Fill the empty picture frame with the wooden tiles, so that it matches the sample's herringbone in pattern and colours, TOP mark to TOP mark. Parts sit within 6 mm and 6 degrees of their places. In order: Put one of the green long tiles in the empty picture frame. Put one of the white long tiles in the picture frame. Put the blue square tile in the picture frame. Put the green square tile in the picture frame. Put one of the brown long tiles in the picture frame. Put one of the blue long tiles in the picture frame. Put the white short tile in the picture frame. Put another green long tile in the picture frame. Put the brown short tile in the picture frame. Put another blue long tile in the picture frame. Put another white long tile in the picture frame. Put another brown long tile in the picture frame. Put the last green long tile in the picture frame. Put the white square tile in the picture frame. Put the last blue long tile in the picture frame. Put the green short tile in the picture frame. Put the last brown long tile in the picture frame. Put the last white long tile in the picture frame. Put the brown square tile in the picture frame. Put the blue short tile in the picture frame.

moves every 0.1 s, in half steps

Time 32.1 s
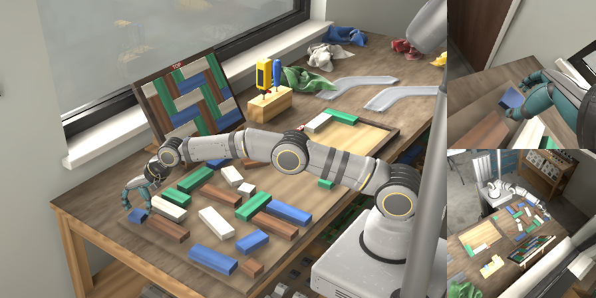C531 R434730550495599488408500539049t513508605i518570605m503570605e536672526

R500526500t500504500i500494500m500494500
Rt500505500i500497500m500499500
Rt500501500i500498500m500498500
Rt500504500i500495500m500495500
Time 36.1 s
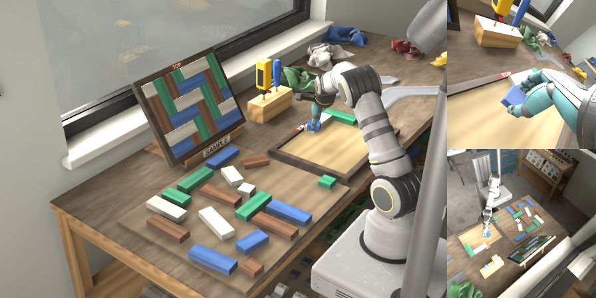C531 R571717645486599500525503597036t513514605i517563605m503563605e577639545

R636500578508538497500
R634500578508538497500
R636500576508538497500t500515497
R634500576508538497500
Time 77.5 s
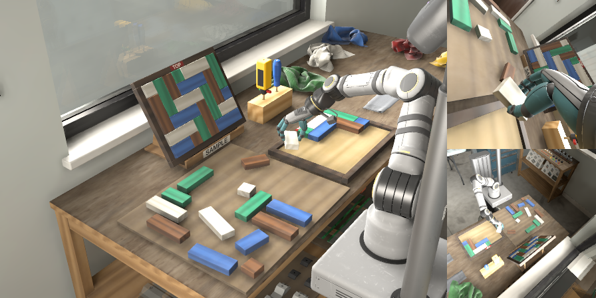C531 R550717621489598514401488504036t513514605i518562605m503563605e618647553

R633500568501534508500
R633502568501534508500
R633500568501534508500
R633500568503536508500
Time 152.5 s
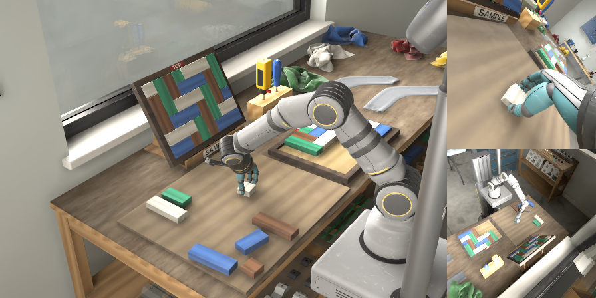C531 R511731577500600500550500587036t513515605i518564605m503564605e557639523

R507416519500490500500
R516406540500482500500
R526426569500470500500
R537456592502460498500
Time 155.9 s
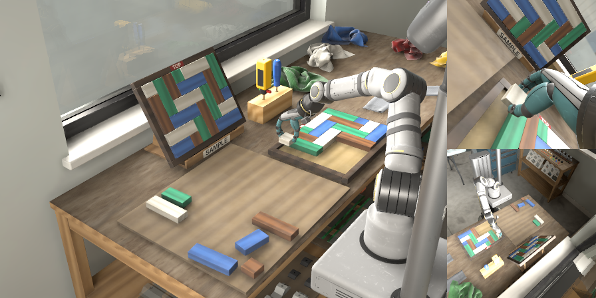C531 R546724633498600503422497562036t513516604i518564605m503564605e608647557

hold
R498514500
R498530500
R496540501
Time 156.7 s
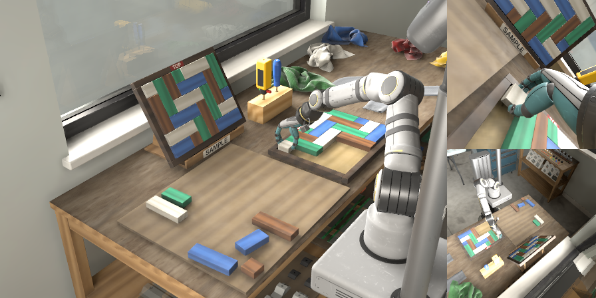C531 R546731633498600503422497562037t512515604i518564605m503564605e607650559

R498508500t500499500i500501500m500501500
Rt500499500i500502500m500502500
R496500503t500499500i500502500m500502500
R493500505t500498500i500503500m500503500
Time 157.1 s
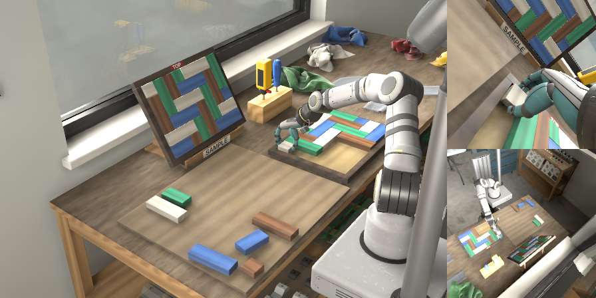C531 R545732633498600503422497562041t512513605i518566605m503566605e607651560

R491500507t500494500i500506500m500506500
R487500510t500495500i500505500m500506500
R487500510m500506500
Ri500499500
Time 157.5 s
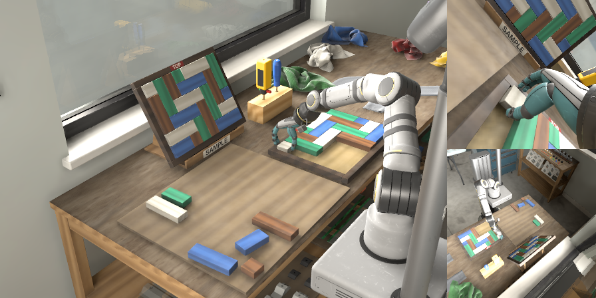C531 R544732635498600503421497562052t512508605i518571605m503573605e606652561

Ri500499500m500499500
hold
Rt501501500m500497500
hold
Rt501502500m500498500
R500496500
R502474500e509494493
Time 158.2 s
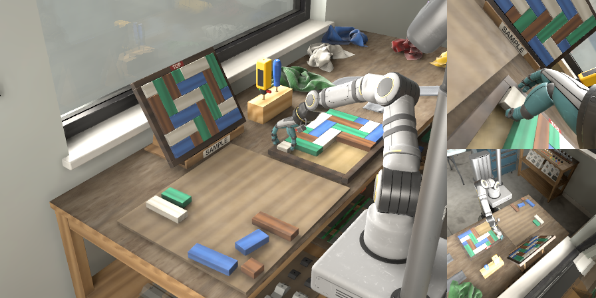C531 R543732635498600503421497562051t513507605i518571605m503570605e605652561

R501450494500498502500t501501500i500501500m500501500
R489432467500490500500
R475432435500478500500t500499500
R456450401500464498500m500501500
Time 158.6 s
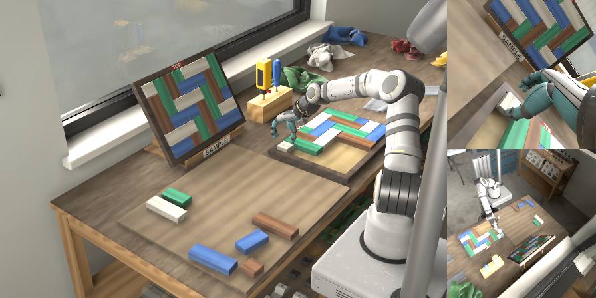C531 R542723631497600503419496559051t513508605i518571605m503571605e607648557

R447472380498456498500
R441488369498452498500
R439496363498450500500
R436498361498448500500
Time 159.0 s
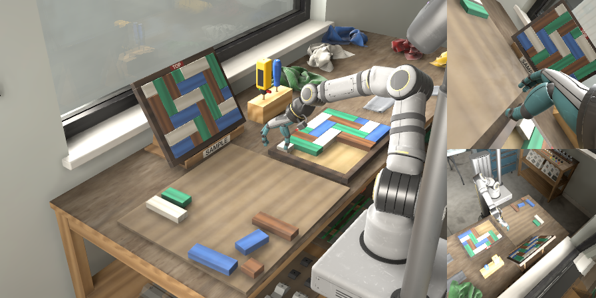C531 R534720612498600502407497538052t513507605i518571605m503572605e610643552

R436500359498448500500
R436500359498448498500
R436500359500448498500
R438500359500448498500
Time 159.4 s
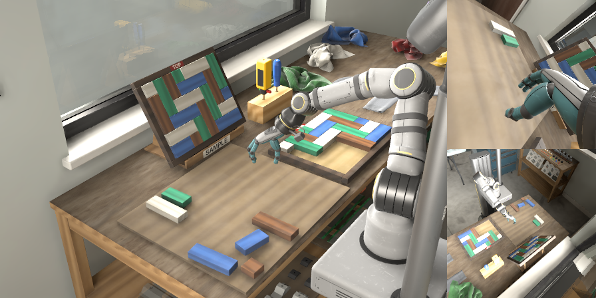C531 R524720590498600501401498511052t513507605i518571605m503572605e610641550

R438500359500448500500
R438500359498448500500
R438500359498448500500
R438500361498448498500
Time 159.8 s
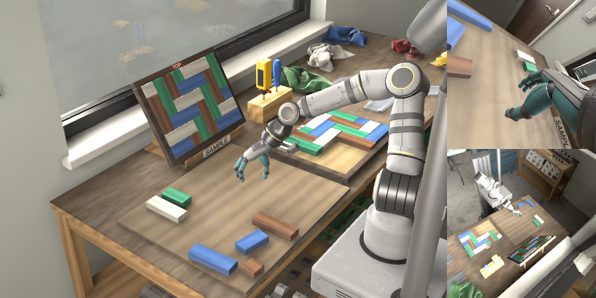C531 R514720568498600500401498483052t513507605i518571605m503572605e607641550

R438500361500448498500
R438500361500448498500
R438500361500450500500
R438500361500450500500
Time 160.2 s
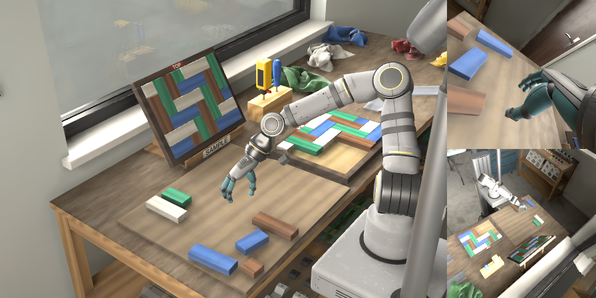C531 R504720547499600500410499456052t513507605i518571605m503572605e598641552

R436498361498450500500
R438498361500450498500
R438500361500450500500
R438504361500450500500e397532498
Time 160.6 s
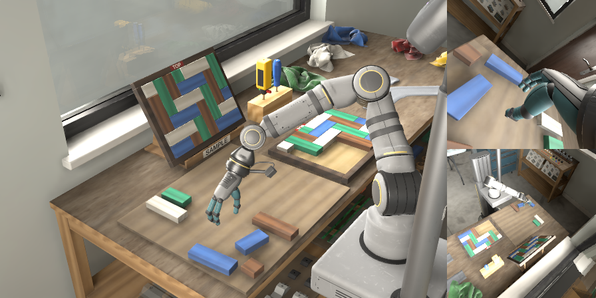C531 R494720525500600500425500434052t513507605i518571605m503572605e584643553

R441510369500452500500
R454528397500462500500
R470542431500474500500
R485540464
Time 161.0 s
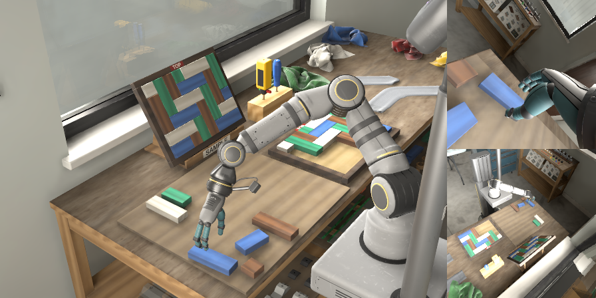C531 R486723507500600500442501419052t513507605i518571605m503572605e570649552

hold
R499510494
hold
hold
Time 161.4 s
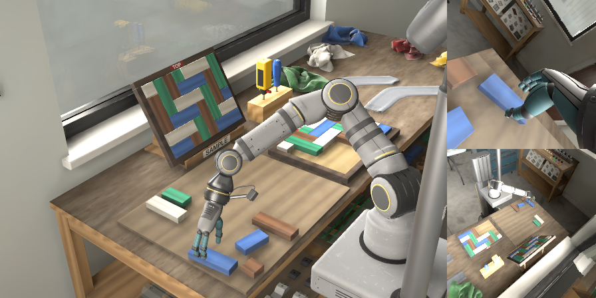C531 R486726505500600500444500417052t513507605i518571605m503572605e567651552

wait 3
R500498502
hold
hold
R504510497500498500500
R507522493
R509532493
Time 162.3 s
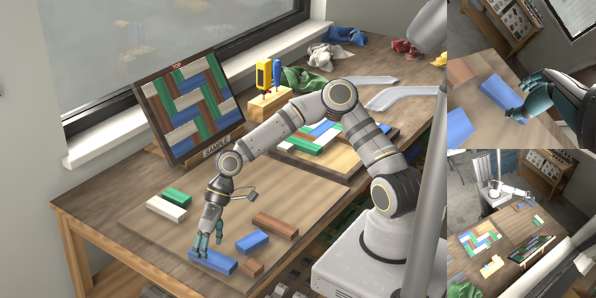C531 R486727505500600500444500417052t513507605i518571605m503572605e567651552

R507534495t500503500i500497500m500497500
R504526499t500508500i500492500m500492500
R500518502t500504500i500494500m500494500
R500508502t500505500i500497500m500499500
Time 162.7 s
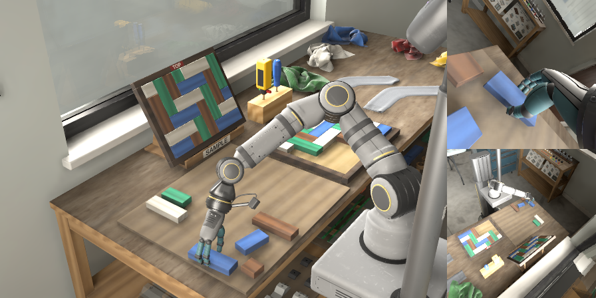C531 R487732504500600500444500417041t513512605i518566605m503566605e566653552

Rt500510498i500494499m500497499
Rt500515498i500491499m500496499
Rm500495499
Rt501513498i499490498m500494499
hold
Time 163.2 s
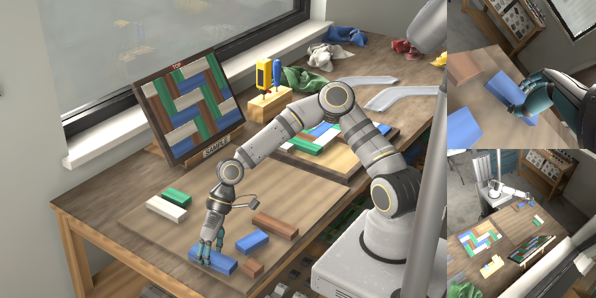C531 R487733504500600500444500417036t513515604i518564605m503565605e565653552

R500494500
R500472500
R503444504
R515418522500508500500
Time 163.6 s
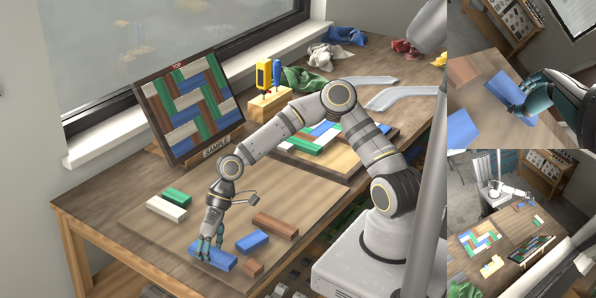C531 R487728504500600500444500417036t513515605i517564605m503564605e566652552

R531406548500516500500
R551428580500528500500
R569458606502538498500
R579484622502544498500
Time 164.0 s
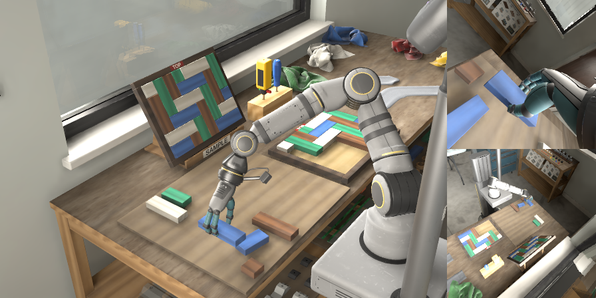C531 R494717516500600501432500426036t513515605i517564605m503564605e580644552

R585494630502546498500
R587498633500546498500
R589500633500548498500
R591500631498548498500
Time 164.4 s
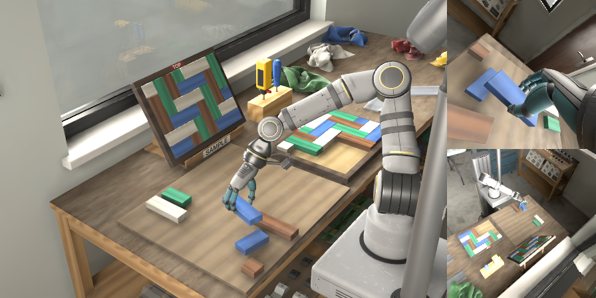C531 R508717537500600501416501446036t513515605i517564605m503564605e598640551

R591500631498548500500
R592500629498548502500
R594500628498548502500
R596500626498548502500
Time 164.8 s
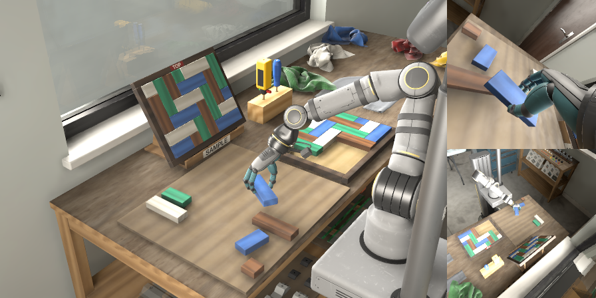C531 R522717557499600499405499469036t513515605i517564605m503564605e614640547

R596500628499548504500
R598500626499548506500
R598500626501548506500
R600500623501548508500
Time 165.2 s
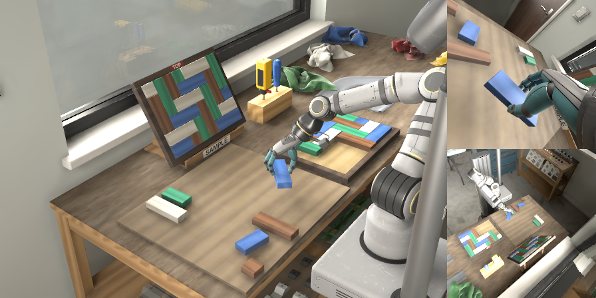C531 R537717576495600499400495495036t513515605i517564605m503564605e625641543

R602500623501548508500
R604500621501548510500
R604500621501550510500
R605500619504550512500
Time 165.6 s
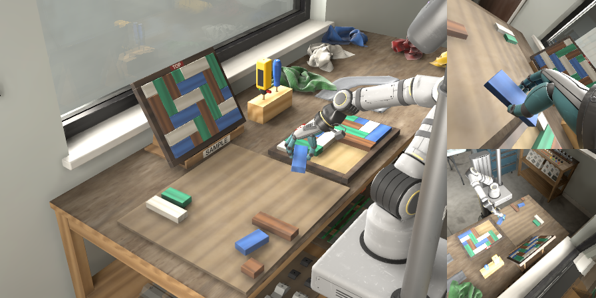C531 R553717595490599501403490521036t513515605i517564605m503564605e633644539

R605500619504548512500
R607500616506548513500
R609500614506548513500
R609502614508548515500
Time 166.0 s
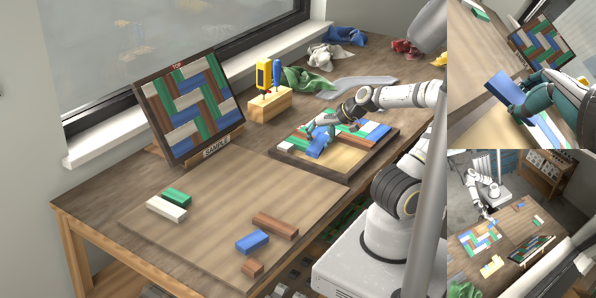C531 R570717614484598507412482545036t513515605i517564605m503564605e638649538

R604506607510546513500t500514497i501491499
R585524587508538511500
R559540559507526505500
R531538532505516503500
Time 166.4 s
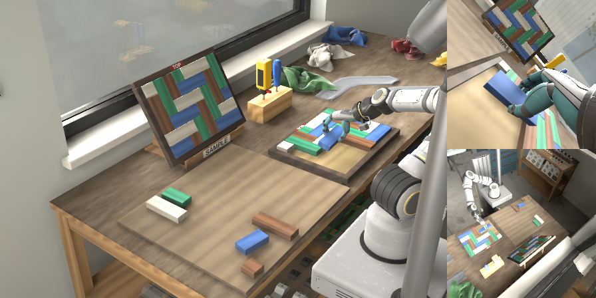C531 R582721627480597515424475560036t513515604i518564605m503564605e642654539

R512524514
R503510506
R500504500500500500500
R498500500
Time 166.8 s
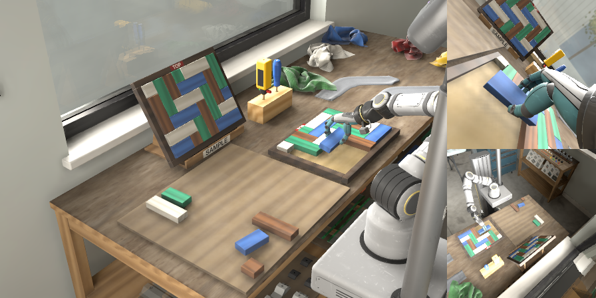C531 R583723628480597516425475561036t513515604i518564605m503564605e643656540

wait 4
R498500500
hold
hold
R498516500500502502500
R500530500
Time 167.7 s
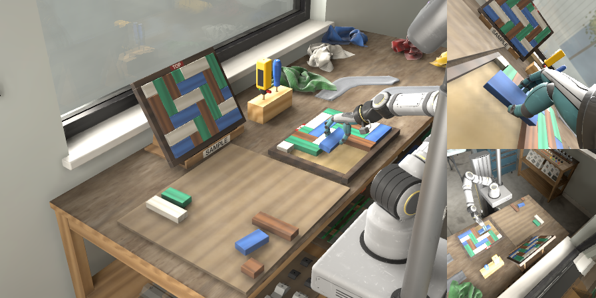C531 R583723628480597516425474561036t513515604i518564605m503564605e643656540

R503540504500502502500t502514497i499491498
R505538505
R505530505
R503522506t501511498i500494499m500497499
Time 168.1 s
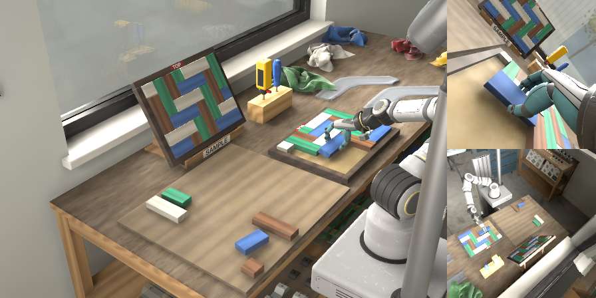C531 R584729629479596516426474562036t513515604i518564605m503564605e645660542

Rt500504500i500498500m500499500
R501508504t500499500i500501500m500501500
R498502502t500499500i500501500m500501500
R497500505t500498500i500502500m500502500
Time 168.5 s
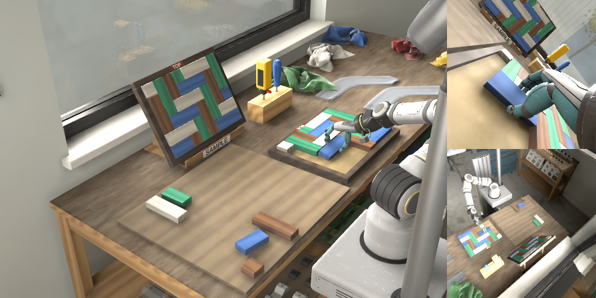C531 R584731629479596516426474562040t513513604i518565605m503566605e645661543

R491498507t500498500i500502500m500503500
R485498510t499495500i500505500m500505500
R484498512i500504500
R484500512m500502500
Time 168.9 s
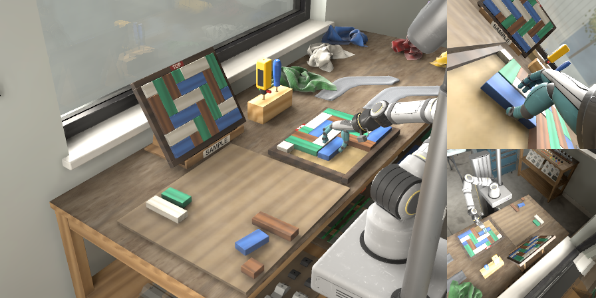C531 R583731630479596516426474562048t513509604i518570605m503570605e644661544

hold
hold
hold
hold
R500476498
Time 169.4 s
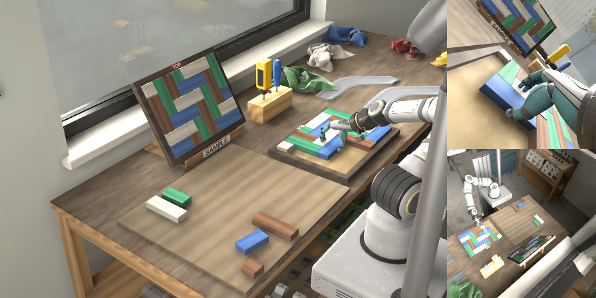C531 R581731632479596516426474562051t513507604i518570605m503570605e643661545

R497452496498502500500t500502500i500499500
R470442490493512495500
R438448486488524489500
R406468481482534486500
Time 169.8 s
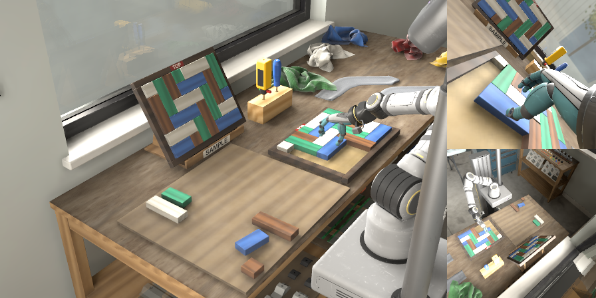C531 R578724630482597514429477566049t513509604i518569605m503570605e638653544

R392484479478540485500
R388492477478542485500
R388494477478544487500
R386490477481546491500
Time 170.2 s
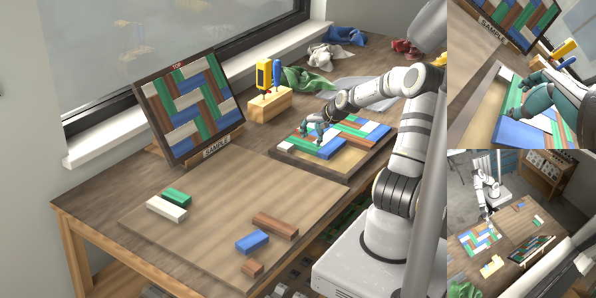C531 R562723626492600504443492582049t513509604i518569605m503570605e612637545

R386490477481546493500
R381488474481546495500
R381490472483548496500
R382492468486550498500e388506475
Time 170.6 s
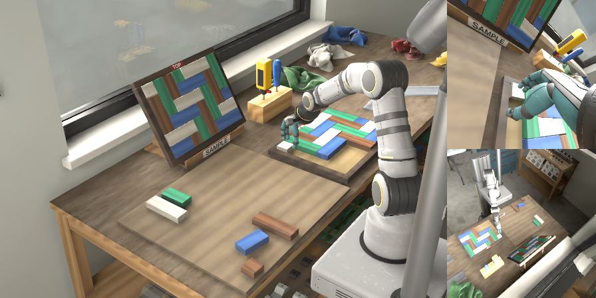C531 R544722622495600495465503594049t513509604i518569605m503570605e588633541

R382496466488550500500
R384498464490552501500
R384500462492552503500
R385500457497552505500
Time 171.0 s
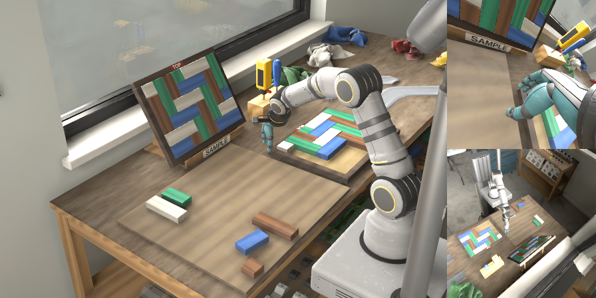C531 R526721617493599490492510599049t513509604i518569605m503570605e573636538

R387500455499552504500
R388500453503552504500
R390500453505554503500
R392500452508554503500
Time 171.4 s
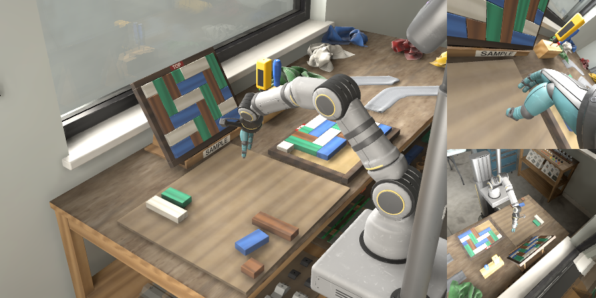C531 R509721610488599492520510597049t513509604i518569605m503570605e560641534

R394500452510552501500
R396500450512552500500
R400500451512550498500
R415500455512544498500
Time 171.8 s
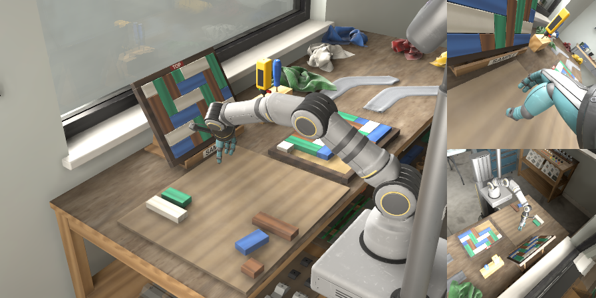C531 R492721603487599502547504588049t513509604i518569605m503570605e548652531

R432500463510534499500
R456500476506522499500
hold
hold
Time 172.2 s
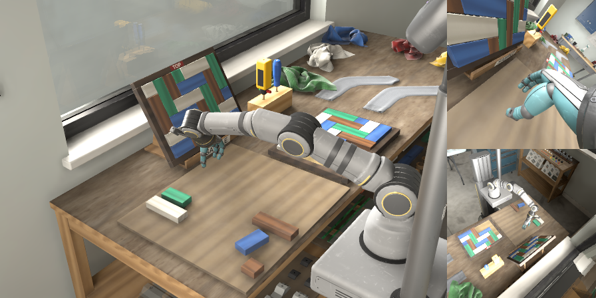C531 R483721598489599508560500580049t513509604i518569605m503570605e541663530

hold
hold
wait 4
R504500501
hold
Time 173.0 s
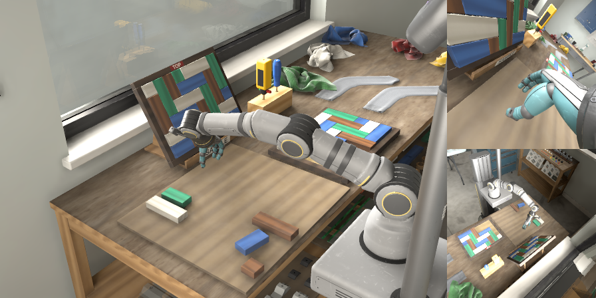C531 R483721598489599508560500580049t513509604i518569605m503570605e541664530

hold
hold
hold
B500504500
B501515500
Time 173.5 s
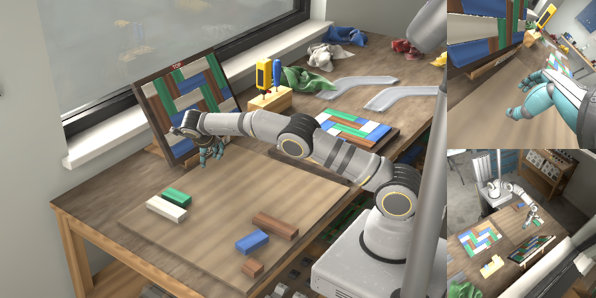C531 R483721598489599508560501580049t513509604i518569605m503570605e541663530

B501531500
B502546501
B502555501
B503557501
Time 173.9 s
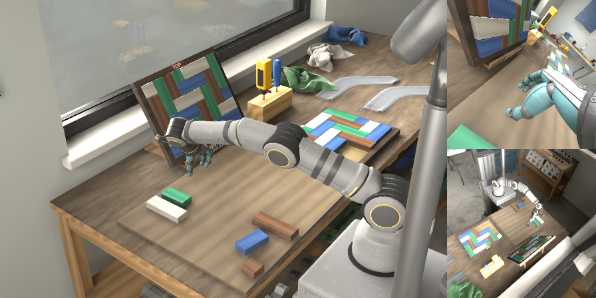C531 R472721585489599508560500580049t513509604i518569605m503570605e530663517

B502553500
B502544500
B501531500
hold
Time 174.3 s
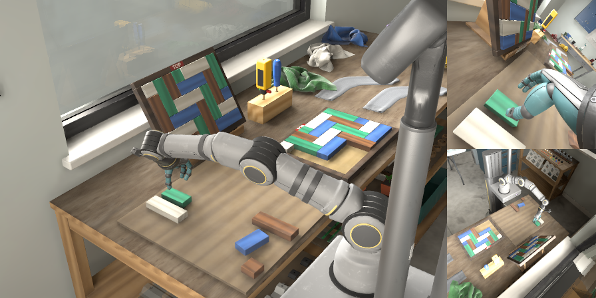C531 R459721570489599508560500580049t513509604i518569605m503570605e517663503

hold
hold
hold
hold
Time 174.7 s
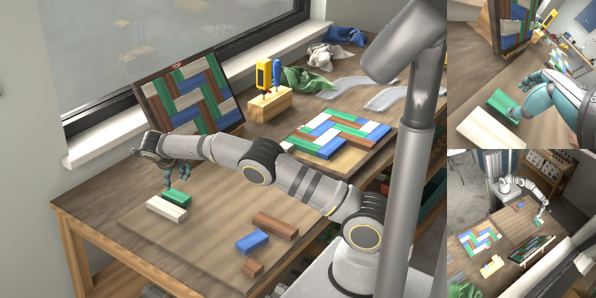C531 R459721570489599508560500580049t513509604i518569605m503570605e517663503

hold
hold
R502524500
R502546498
